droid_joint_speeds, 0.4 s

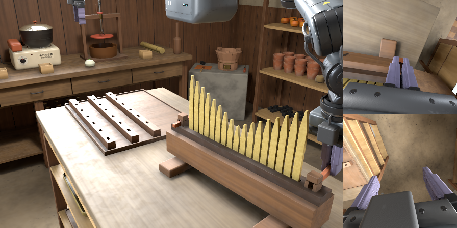R joints -19 121 19 116 -73 24 130, 397 -431 1193, 0 0 -100, 0 -100 0, 94. L joints 61 91 -87 41 -79 15 54, 155 828 1012, -13 -2 -99, -22 97 0, 8. Torso joints 690. Base. Camera 706 1201 1376, -40 -83 -39, -90 44 -1

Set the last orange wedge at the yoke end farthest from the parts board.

[0.00, 0.00, 0.00, 0.00, 0.00, 0.00, 0.00, 0.00, -0.04, 0.31, -0.20, 0.53, 0.49, 0.25, 0.33, 1.00, 0.000, 0.000, 0.000, 0.000]
